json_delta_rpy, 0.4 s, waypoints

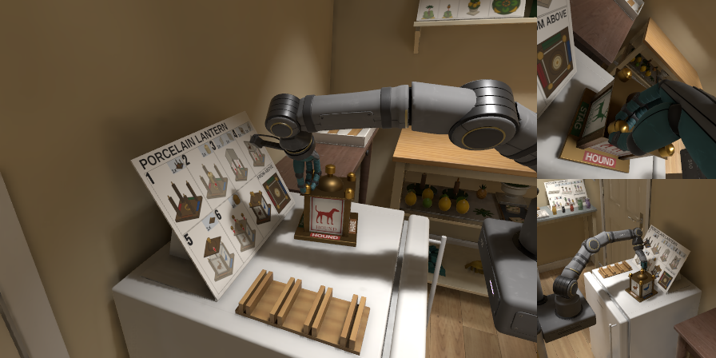R 560 56 133, 1 -1 -100, -21 -98 1, 13, tips 13 27 104, 18 53 105, 4 52 105. Base. Camera 343 727 459, 39 -83 -40, -91 -41 -3

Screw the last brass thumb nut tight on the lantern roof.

{"arm": {"position": {"x": -0.7, "y": -1.2, "z": 2.4}, "rotation": {"roll": 0.2, "pitch": 0.3, "yaw": 10.9}, "grip": 0.22, "thumb": {"thumb_x": -0.1, "thumb_y": -1.4, "thumb_z": 0.1}, "index": {"index_x": 0.1, "index_y": 2.7, "index_z": 0.1}, "middle": {"middle_x": -0.7, "middle_y": 2.9, "middle_z": 0.0}}, "base": {"forward": 0.0, "left": 0.1, "turn_left": 0.0}}
